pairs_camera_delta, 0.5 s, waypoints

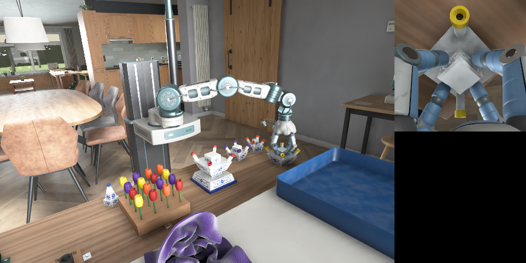R 427 93 1207, 5 94 32, 89 -19 42, 50, tips 0 -34 157, 35 0 157, 0 34 158, -35 0 157. Base. Camera 1306, -5 -94 -32

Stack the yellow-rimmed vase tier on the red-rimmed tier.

position x=-1 y=+4 z=+1 rotation rx=+0.0 ry=+0.1 rz=-0.2 grip=-7 thumb thumb_x=+0 thumb_y=+3 thumb_z=+0 index index_x=-3 index_y=+0 index_z=+0 middle middle_x=+0 middle_y=-4 middle_z=-1 ring ring_x=+9 ring_y=+0 ring_z=+0 | base forward=+0 left=+0 turn_left=+0.0
